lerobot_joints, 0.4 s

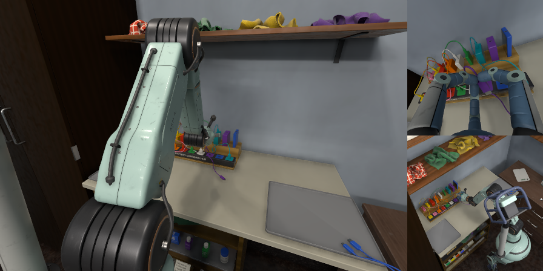R joints -10 32 118 3 -44 141, 648 113 185, 92 13 -36, -20 -63 -75, 4, tips 0 -3 132, 13 6 133, -11 5 132. Torso joints 309. Base. Camera -150 -185 551, 85 35 -40, 38 -93 0
{"j1.pos": -10.4, "j2.pos": 31.9, "j3.pos": 118.0, "j4.pos": 3.3, "j5.pos": -44.2, "j6.pos": 141.2, "grip.pos": 3, "thumb_x.pos": 0.0, "thumb_y.pos": -3.0, "thumb_z.pos": 132.3, "index_x.pos": 13.1, "index_y.pos": 6.2, "index_z.pos": 132.5, "middle_x.pos": -11.0, "middle_y.pos": 4.9, "middle_z.pos": 132.3, "t1.pos": 308.9, "forward.pos": 0.0, "left.pos": 0.0, "turn_left.pos": 0.0}

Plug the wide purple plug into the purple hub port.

{"j1.pos": -10.5, "j2.pos": 42.1, "j3.pos": 110.2, "j4.pos": 3.4, "j5.pos": -51.0, "j6.pos": 156.6, "grip.pos": 0, "thumb_x.pos": 0.0, "thumb_y.pos": -0.3, "thumb_z.pos": 129.9, "index_x.pos": 6.8, "index_y.pos": 4.3, "index_z.pos": 129.8, "middle_x.pos": -5.8, "middle_y.pos": 3.8, "middle_z.pos": 129.6, "t1.pos": 308.9, "forward.pos": 0.0, "left.pos": 0.1, "turn_left.pos": 0.0}
